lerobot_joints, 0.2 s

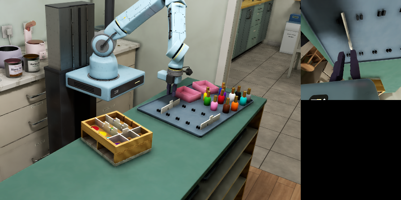R joints -31 43 -52 118 37 52 26, 498 -52 963, 0 0 -100, 100 -6 0, 15. Torso joints 580. Base. Camera 1105 -1252 1524, -47 78 -41, 84 54 7
{"j1.pos": -31.1, "j2.pos": 43.5, "j3.pos": -52.4, "j4.pos": 118.3, "j5.pos": 37.3, "j6.pos": 52.0, "j7.pos": 26.1, "grip.pos": 21, "t1.pos": 579.8, "forward.pos": 0.0, "left.pos": 0.0, "turn_left.pos": 0.0}

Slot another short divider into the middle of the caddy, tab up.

{"j1.pos": -30.2, "j2.pos": 44.5, "j3.pos": -51.1, "j4.pos": 118.4, "j5.pos": 39.2, "j6.pos": 50.8, "j7.pos": 25.3, "grip.pos": 21, "t1.pos": 579.8, "forward.pos": 0.0, "left.pos": 0.0, "turn_left.pos": 0.0}
